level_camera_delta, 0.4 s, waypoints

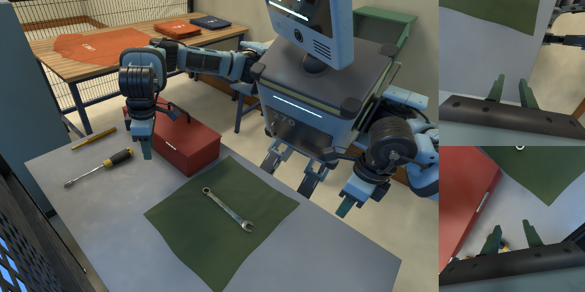R -171 478 519, 0 100 0, 10 0 -100, 45. L 335 474 344, 0 100 1, 69 -1 72, 32. Base. Camera 610, 4 66 75, 100 -7 0

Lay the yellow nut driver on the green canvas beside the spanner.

R410500539500451501508 L500500500500500500500 B500500500
